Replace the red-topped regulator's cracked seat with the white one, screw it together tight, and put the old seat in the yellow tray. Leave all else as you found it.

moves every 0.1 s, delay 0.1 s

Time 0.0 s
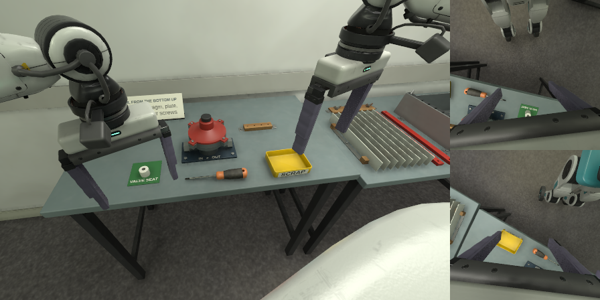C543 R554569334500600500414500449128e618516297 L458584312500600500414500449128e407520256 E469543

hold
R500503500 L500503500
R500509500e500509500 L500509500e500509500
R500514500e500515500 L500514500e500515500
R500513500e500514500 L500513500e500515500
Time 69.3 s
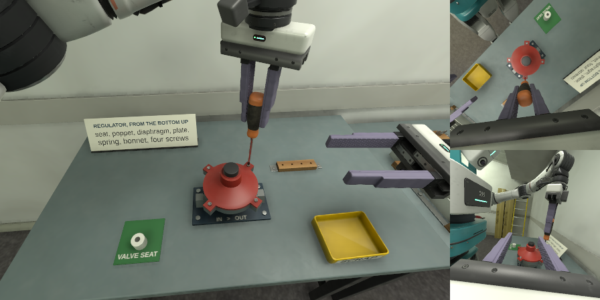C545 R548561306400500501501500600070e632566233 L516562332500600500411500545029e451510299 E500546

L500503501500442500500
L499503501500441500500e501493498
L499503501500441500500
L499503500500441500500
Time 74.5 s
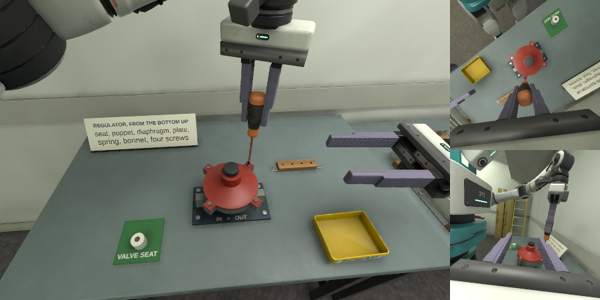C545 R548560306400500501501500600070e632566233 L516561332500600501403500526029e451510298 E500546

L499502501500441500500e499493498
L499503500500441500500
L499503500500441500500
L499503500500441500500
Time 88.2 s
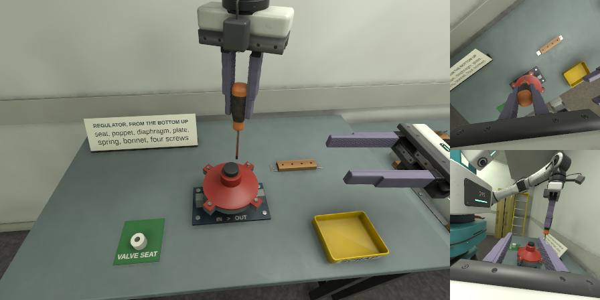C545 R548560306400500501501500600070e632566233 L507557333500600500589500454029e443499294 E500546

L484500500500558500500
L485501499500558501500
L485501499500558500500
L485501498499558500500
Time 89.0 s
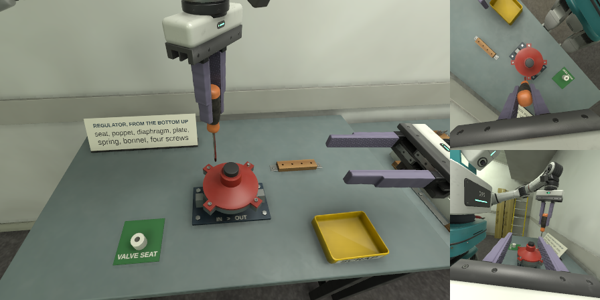C545 R548560306400500501501500600070e632566233 L494558332500600500437500422029e429506297 E500546

L493502496500558500500
L495503497500557501500
L498503498500557501500
L500502499500554500500
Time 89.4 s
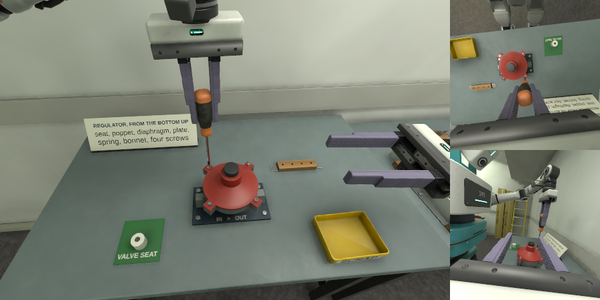C545 R548560306400500501501500600070e632566233 L491559331500600501400500499029e426510297 E500546

L501503500500534500500
hold
L500504500500502500500
L500507500
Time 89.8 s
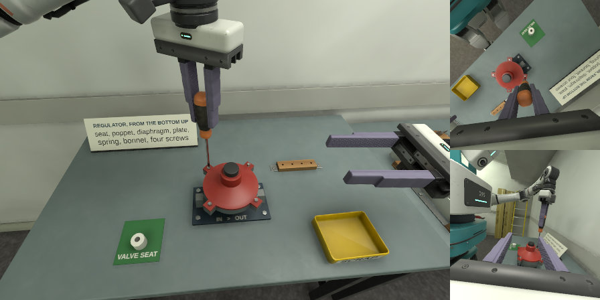C546 R548560306400500501501500600070e632566233 L491560330500600500413500548029e425512298 E500546

hold
L500504500
hold
hold
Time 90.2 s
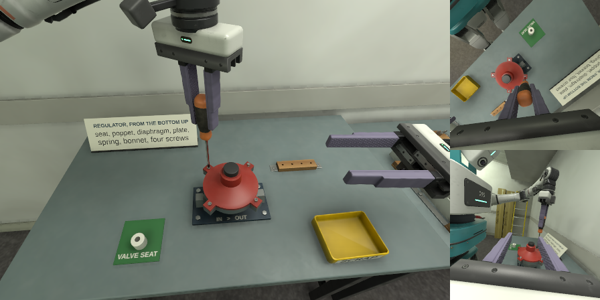C545 R548560306400500501501500600070e632566233 L491561330500600501413500549029e425513299 E500546

L500504501499475500500
L499505501499450500500e499494498
L499505501500442500500e498492497
L499504500500442500500e498493497
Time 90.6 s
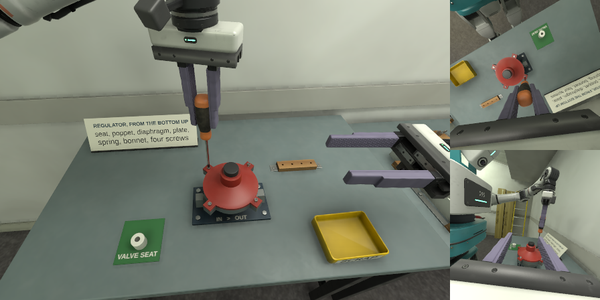C545 R548560306400500501501500600070e632566233 L491562331500600500401500515029e425512298 E500546

L499504500500441500500
L499504500499441500500
L499504500499441500500
L499504500500441500500
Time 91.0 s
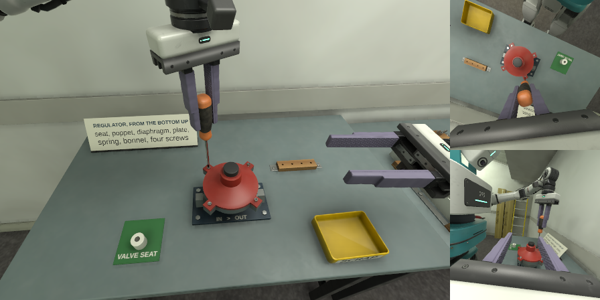C545 R548560306400500501501500600070e632566233 L490562330500600500425500434029e425508297 E500546

L499504499500441500500
L499504500499441500500e499490496
L499503500499441500500
L500503499500441500500
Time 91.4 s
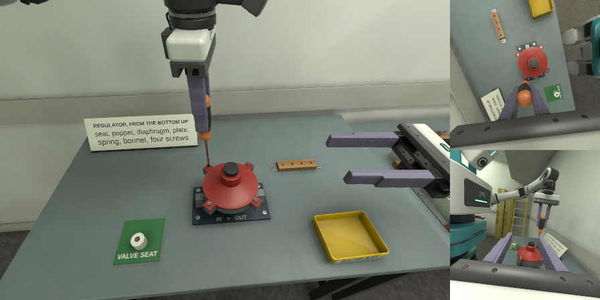C545 R548560306400500501501500600070e632566233 L490562330500600500504500400029e424505295 E500546

L500502499500441500500
L500502499500441500500
L501502499499441500500
L501502499499441500500e504487494
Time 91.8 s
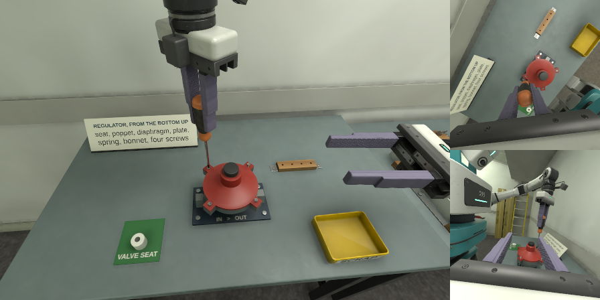C545 R548561306400500501501500600070e632567233 L490562330500600500580500440029e424501294 E500546

L501502499500441500500
L501502499500442500500
L501502500499442500500
L501502501499441500500
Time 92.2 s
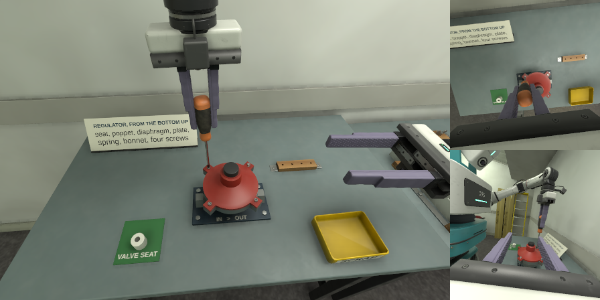C545 R548560306400500501501500600070e632566233 L490562330500600500597499523029e426495291 E500546

L501502500499441500500
L501502500500445500500e508486492
L501498500500466500500
L501494500500492500500
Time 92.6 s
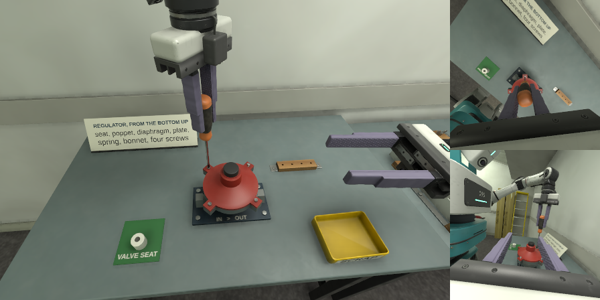C545 R548560306400500501501500600070e632566233 L491562330501600500546499589029e428490288 E500546

L500494500500522500500
L499497500500546500500
L499500500500556500500
L499500500500557500500
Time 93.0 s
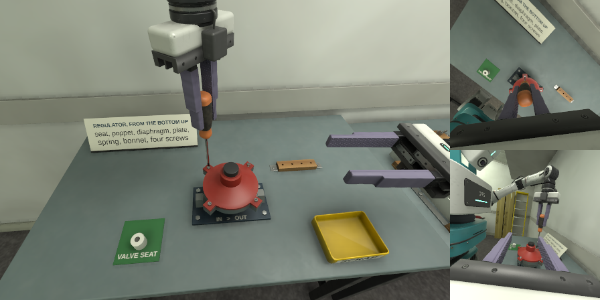C545 R548560306400500501501500600070e632566233 L491560330501600500567500574029e428491288 E500546

L499500500500557500500
L499500500500558500500
L499500500500558500500e498509505
L499500500500558500500
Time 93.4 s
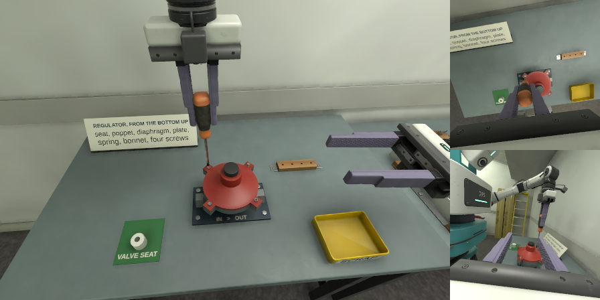C545 R548560306400500501501500600070e632566233 L490560330500600500600500496029e426497292 E500546

L500500500500558500500
L500500501500558500500
L500500502500558500500
L500500501500558500500
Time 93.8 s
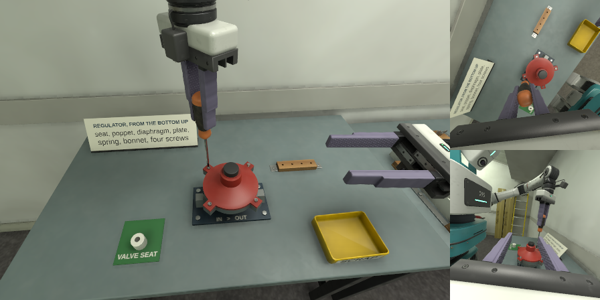C545 R548560306400500501501500600070e632566233 L490560330500600500560500420029e425502294 E500546

L500500500500558500500e499507503
L500500500500558500500
L500500501500558500500
L500500501500558500500
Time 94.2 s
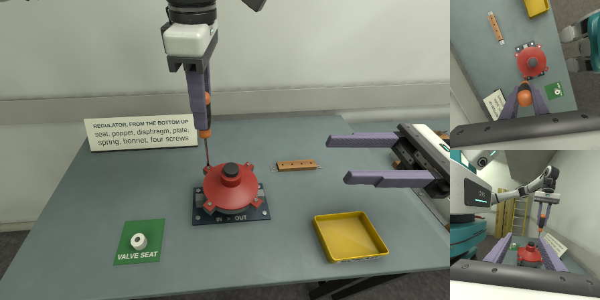C545 R548561306400500501501500600070e632566233 L490560330500600500476500403029e425506296 E500546

L501500501500558500500
L501499500500558500500
L501500500500558500500e502504502
L501500500500558500500
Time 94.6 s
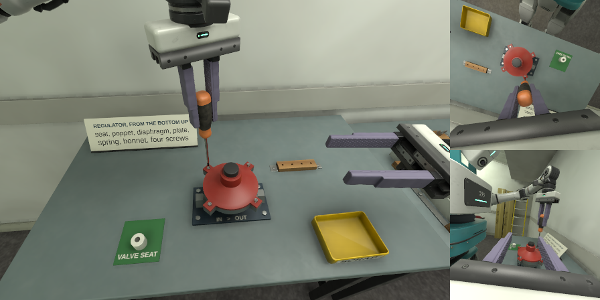C545 R548561306400500501501500600070e632566233 L490560331500600500410500456029e425510297 E500546

L501500499500558500500e500498499
L501502499500553501500
L500504500500533501500e500500500
L500507500500512500500
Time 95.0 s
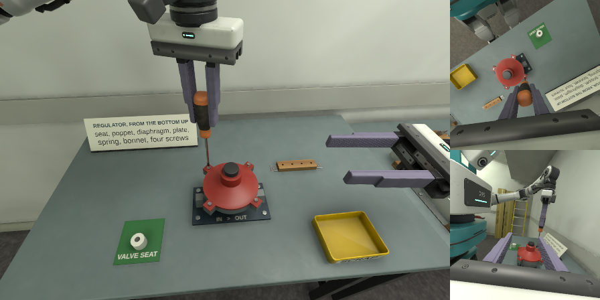C545 R548560306400500501501500600070e632566233 L491560330500600500408500539029e425510298 E500546

hold
hold
hold
L500502501500475500500
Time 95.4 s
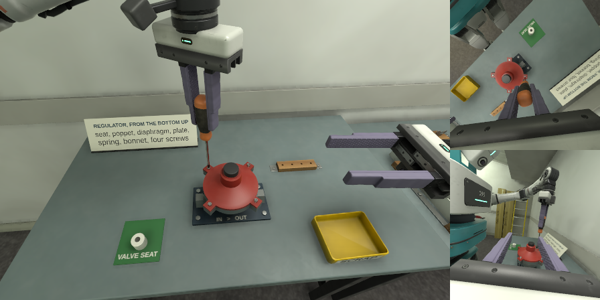C545 R548561306400500501501500600070e632567233 L491562330500600500413500549029e425511298 E500546

L499502501500451500500
L499502500500442500500
L499502500500441500500e499491496
L499502500500441500500
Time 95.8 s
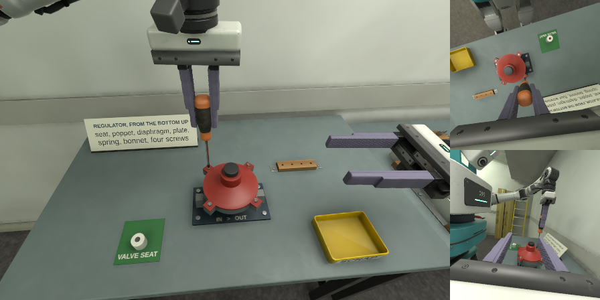C545 R548561306400500501501500600070e632567233 L491562330500600501400500494029e425509297 E500546

L499502500499441500500
L499502500499441500500
L499502500500441500500e500490496
L499502499500440500500
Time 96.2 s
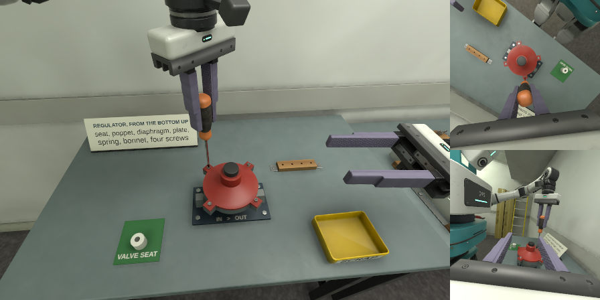C545 R548560306400500501501500600070e632566233 L490562330500600500441500419029e425505295 E500546

L499502499500440500500
L500502499500441500500
L500502499499441500500e503488494
L500502499499441500500
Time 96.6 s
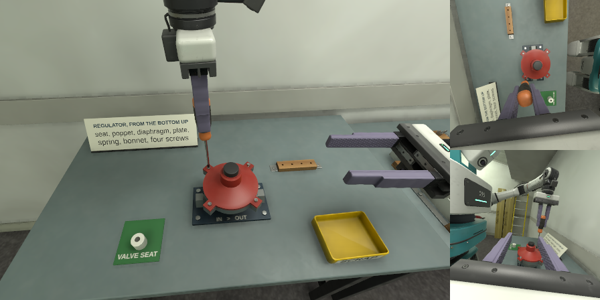C545 R548561306400500501501500600070e632566233 L490562330500600500526500403029e425501294 E500546

L500502499500441500500
L501502499500441501500
L501502500499441500500
L501502500499442500500e505487493
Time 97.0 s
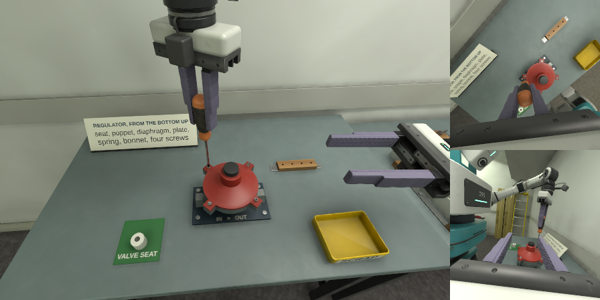C545 R548560306400500501501500600070e632566233 L490561330500600500591500459029e426495291 E500546

L501502499500441500500
L501502499500441501500
L501502500499441500500
L501502501499441500500
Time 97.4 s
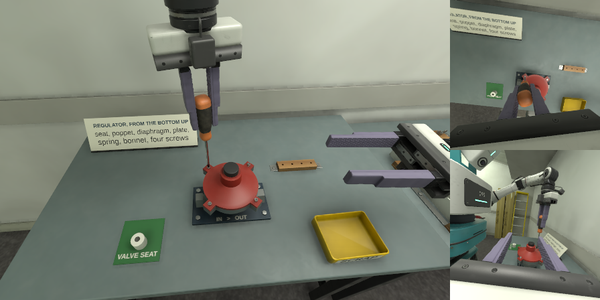C545 R548560306400500501501500600070e632566233 L491561330500600500590500544029e428490288 E500546

L501502500500445500500
L501498500500466500500
L500495500500492500500
L500494500500522500500e499501501
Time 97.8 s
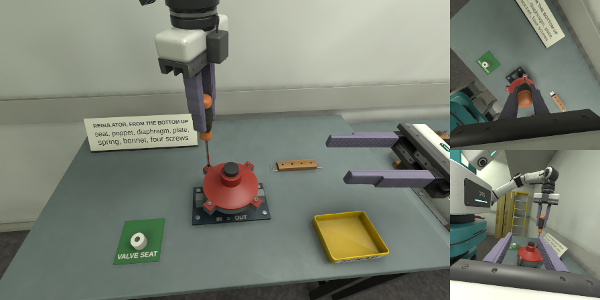C545 R548560306400500501501500600070e632566233 L491561330500600500538500593029e431486285 E500546

L500497500500546500500e496507505
L500499500500556500500
L499500500500557500500
L498500500500558500500
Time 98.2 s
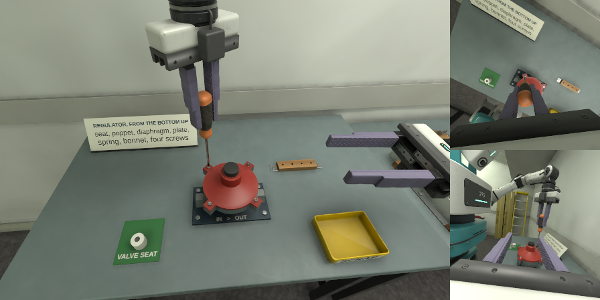C545 R548560306400500501501500600070e632566233 L491560330500600500582500558029e429488287 E500546

L499500500500558500500
L499500500500558500500
L499500500500558500500e496509505
L499500500500558500500
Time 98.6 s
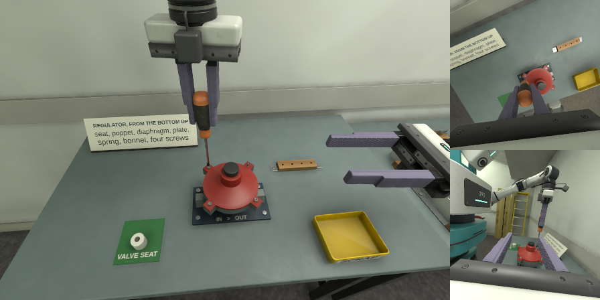C545 R548560306400500501501500600070e632566233 L490560330500600500597500474029e426495290 E500546

L500500501500558500500
L500500501500558500500
L500500501500557500500
L500500500500557500500
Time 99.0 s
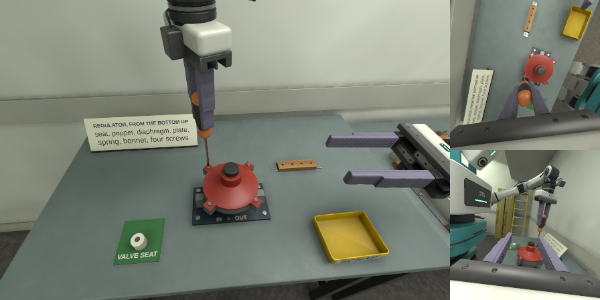C546 R548560306400500501501500600070e632566233 L490560330500600500531500405029e425501293 E500546

L500500501500558500500e500507504
L500500501500558500500
L501500500500558500500
L501500500500558500500
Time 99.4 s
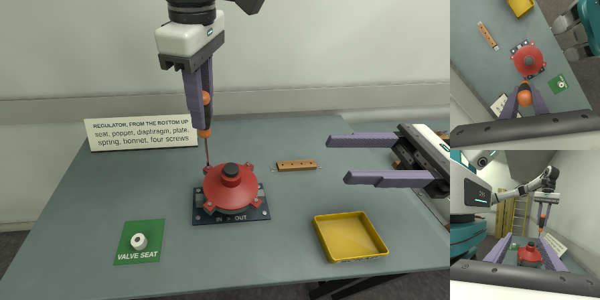C545 R548561306400500501501500600070e632566233 L490560330500600500456500410029e425504295 E500546

L501500500500558500500
L501499501500558501500
L501500500500558501500e503505502
L501501499500558500500
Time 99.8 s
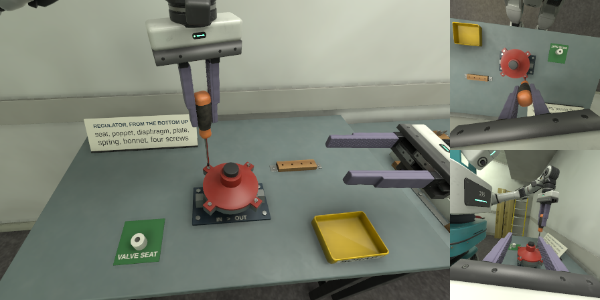C545 R548561306400500501501500600070e632566233 L491560331500600500403500477029e425508297 E500546

L501502500500554500500
L500504500500533500500
L500506500500512500500
L500505500
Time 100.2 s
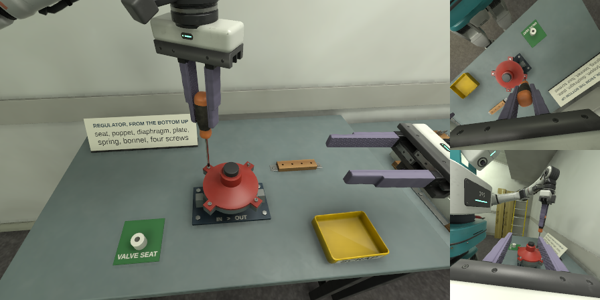C546 R548560306400500501501500600070e632566233 L491561330500600500412500547029e425511298 E500546

hold
hold
L500502501500475500500
L499502501500450500500
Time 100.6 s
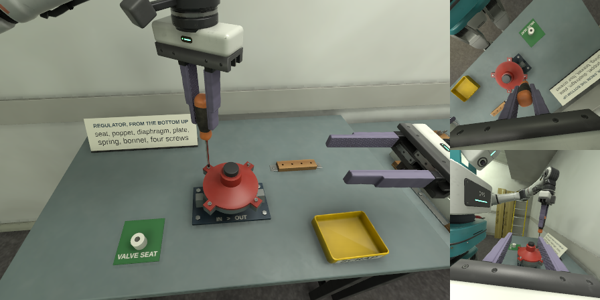C545 R548560306400500501501500600070e632566233 L491561330500600500413500549029e425511298 E500546

L499503500500442500500e499491497
L499503500500441500500
L499503500500441500500
L499503500499441500500
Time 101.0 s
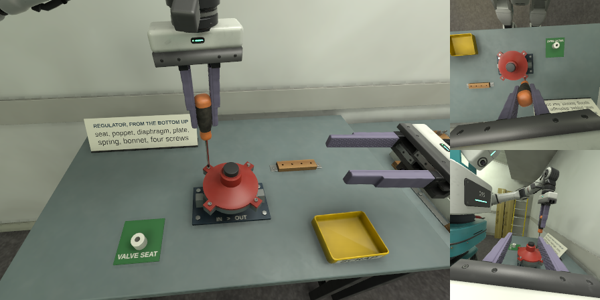C545 R548560306400500501501500600070e632566233 L491562331500600501404500472029e425508297 E500546

L499503500499441500500
L499503500500441500500e499489495
L499503499500441500500
L499503499500441500500
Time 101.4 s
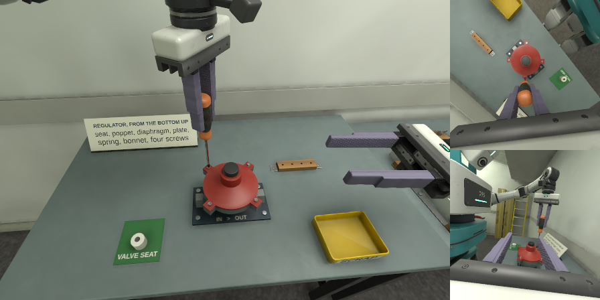C545 R548561306400500501501500600070e632566233 L490561330500600500460500408029e425504295 E500546

L500503499500441500500
L500503499499440500500
L500503499499440500500e503488494
L500503499500441500500
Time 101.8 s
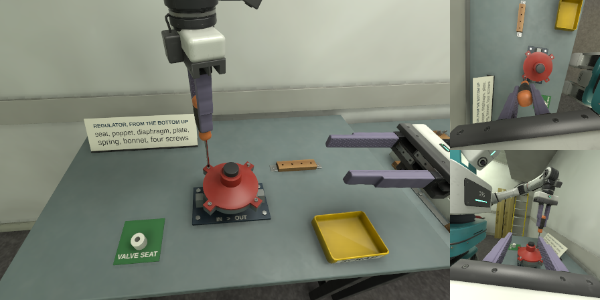C545 R548560306400500501501500600070e632566233 L490561330500600500546500411029e425501293 E500546

L501503499500441500500
L501503499499441500500
L501503500499441500500
L501503500500441500500
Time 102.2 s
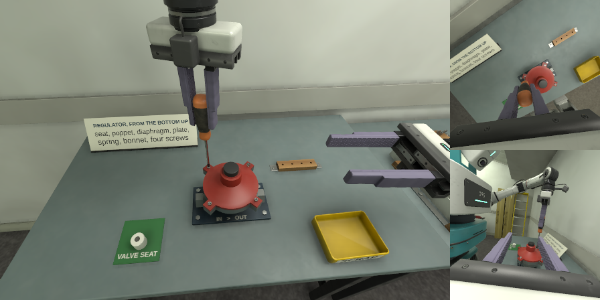C545 R548560306400500501501500600070e632566233 L490561330500600500598500479029e426495291 E500546

L501503500500441500500e507485492
L501502500499441500500
L501503500499441500500
L501502500500445500500
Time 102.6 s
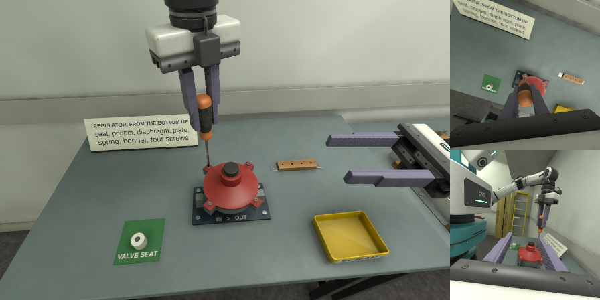C545 R548560306400500501501500600070e632566233 L491561330501600500578500562029e428489287 E500546

L501498500500465500500
L500495500499491500500
L500494500500522500500
L500497500500546500500
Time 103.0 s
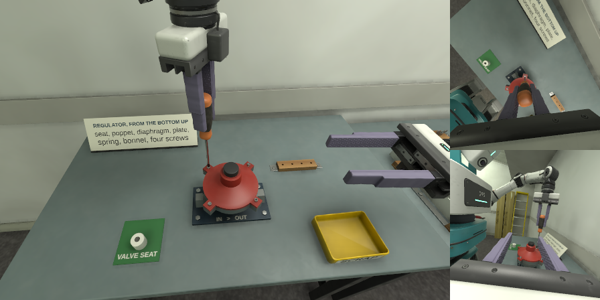C546 R548560306400500501501500600070e632566233 L491560330500600500539500592029e430486285 E500546

L499500500500556500500
L499500500500557500500
L499500500500557500500e495509505
L499500500500558500500
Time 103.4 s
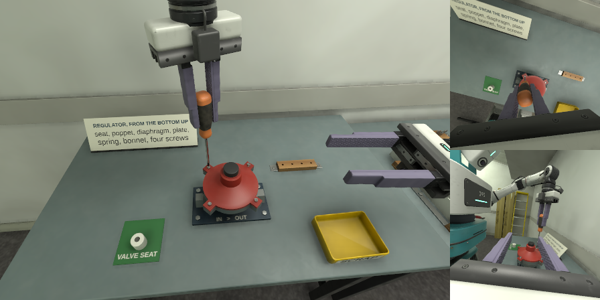C546 R548560306400500501501500600070e632566233 L491560330500600500592500539029e428492288 E500546

L499499500500558500500
L499500500500558500500
L499500500500558500500
L500500501500558500500
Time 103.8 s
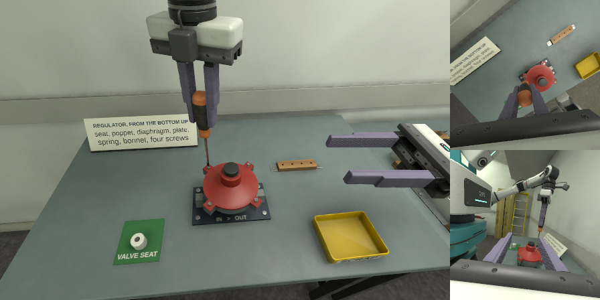C546 R548560306400500501501500600070e632566233 L490560330500600500589500453029e426496291 E500546

L500500501500558500500e499508504
L500500501500558500500
L500500501500558500500
L500500501500558500500
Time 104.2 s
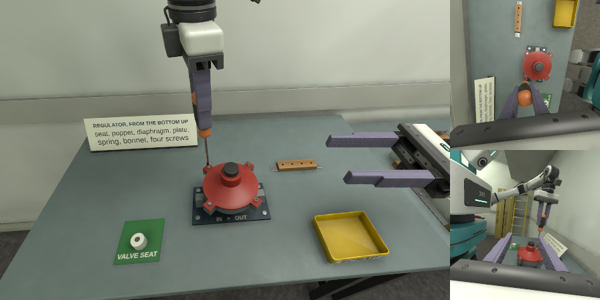C546 R548560306400500501501500600070e632566233 L490560330500600500520500402029e425501293 E500546

L500500501500557500500
L500500500500557500500
L501500500500558500500e502507504
L501500501500558501500
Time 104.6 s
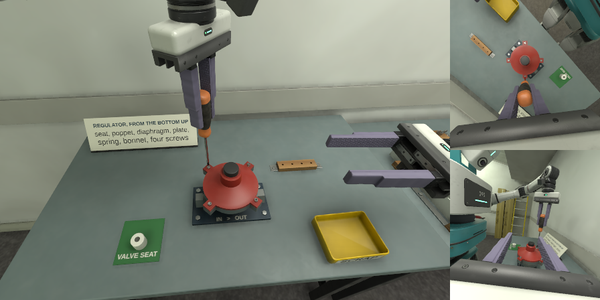C545 R548560306400500501501500600070e632566233 L490560330500600500438500422029e425506296 E500546

L501500500500558501500
L501500500500558500500
L501500499500558500500e501505502
L501502500500554500500
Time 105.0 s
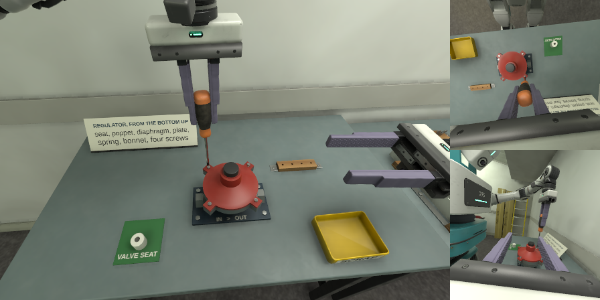C546 R548560306400500501501500600070e632566233 L491560330500600500400500499029e425509297 E500546

L501504499500534500500
L500507500
L500505500500502500500
hold
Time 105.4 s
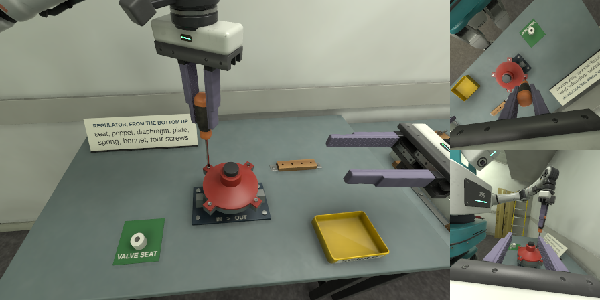C545 R548560306400500501501500600070e632566233 L491561330500600500413500549029e425511298 E500546

hold
L500503501500475500500
L499503501500450500500
L499503501500442500500
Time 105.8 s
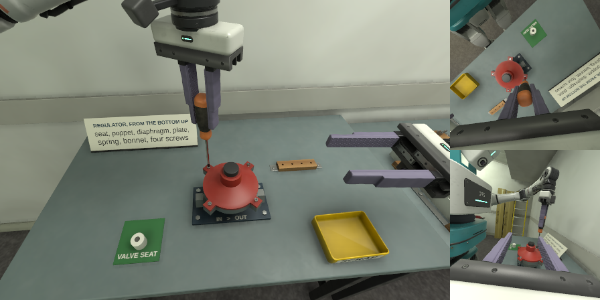C545 R548560306400500501501500600070e632566233 L491561330500600501407500536029e425511298 E500546

L499503501500441500500e499491497
L499503500500441500500
L499503500500441500500
L499503500500441500500
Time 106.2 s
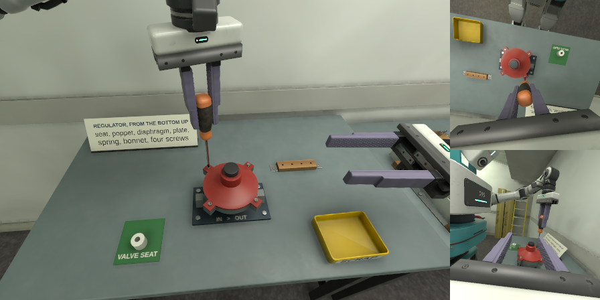C545 R548561306400500501501500600070e632567233 L490561331500600501418500442029e425507296 E500546

L499503500499441500500
L499503500500440500500e499490495
L499503499500440500500
L499503499500441500500
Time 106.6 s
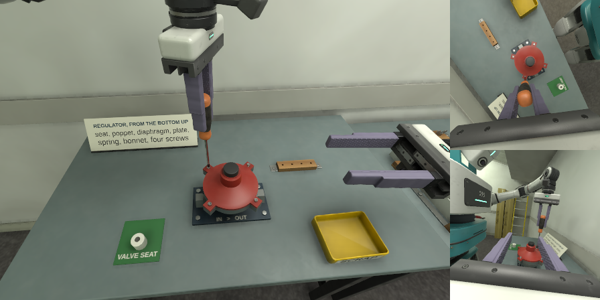C545 R548561306400500501501500600070e632566233 L490561330500600500482500402029e425504295 E500546

L500503499500441500500
L500503499500441500500e502489495
L500503499500441500500
L500503499499441500500
